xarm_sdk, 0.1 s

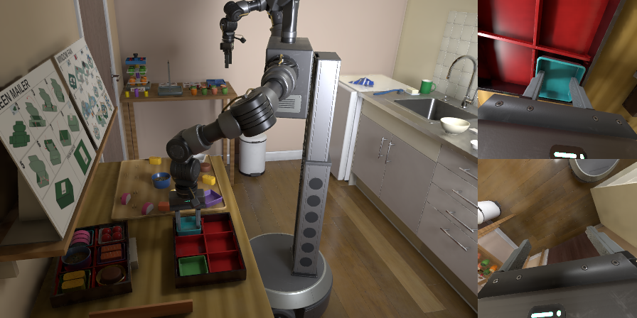R 365 -482 348, 0 0 -100, 0 100 0, 110. L 342 608 38, 0 0 -100, 96 29 0, 50. Base. Camera 79 1567 753, 9 -90 -43, -99 -11 2
right.set_servo_cartesian([364.7, -482.4, 348.2, -180.0, 0.0, -180.0])
right.set_gripper_position(850)
left.set_servo_cartesian([341.7, 607.8, 38.1, -179.9, 0.0, 107.0])
left.set_gripper_position(384)
base.move(0.0, 0.0, 0.0)

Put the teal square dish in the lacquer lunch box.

right.set_servo_cartesian([364.6, -482.9, 348.1, -180.0, 0.0, -180.0])
left.set_servo_cartesian([341.8, 607.9, 29.9, -180.1, 0.0, 107.0])
left.set_gripper_position(408)
